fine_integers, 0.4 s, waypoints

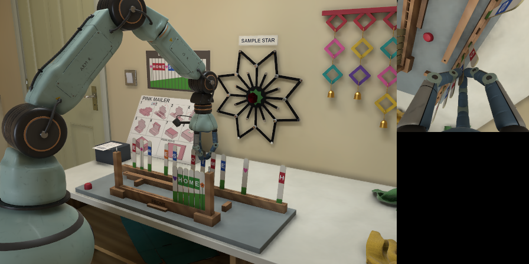R 506 -55 150, 0 0 -100, 99 14 0, 5, tips 0 -10 147, 9 5 147, -9 6 147. Base. Camera -364 -849 522, 71 66 -24, 68 -73 -2
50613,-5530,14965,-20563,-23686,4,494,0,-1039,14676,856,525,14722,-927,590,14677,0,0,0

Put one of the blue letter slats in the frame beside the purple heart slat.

49987,-5798,18207,-20594,-23722,18,0,0,-113,14270,-322,-208,14064,108,-62,14143,-15,-18,0
